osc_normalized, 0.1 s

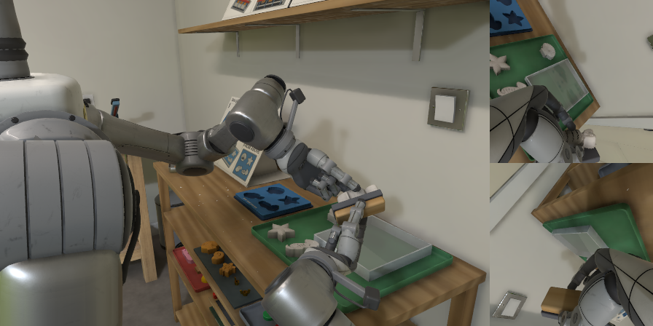R 538 -177 187, 76 26 59, 50 34 -80, 20, tips 15 26 134, 18 76 135, 7 49 68, -11 46 61. L 559 -139 216, 33 -87 -36, -56 -49 67, 15, tips 15 -29 133, 18 -72 136, 7 -48 68, -11 -47 60. Base. Camera 55 -554 480, 51 80 -31, 83 -55 -4

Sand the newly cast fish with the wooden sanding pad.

[-0.001, 0.004, 0.001, 0.000, 0.000, 0.000, 0.91, 0.000, 0.000, 0.000, 0.000, 0.000, 0.000, 0.000, 0.000, 0.000, 0.000, 0.000, 0.000, -0.055, 0.041, -0.015, 0.000, 0.000, 0.000, 0.99, 0.000, 0.000, 0.006, 0.000, 0.000, 0.000, 0.000, 0.000, 0.000, 0.000, 0.000, 0.000, 0.000, 0.000, 0.000]
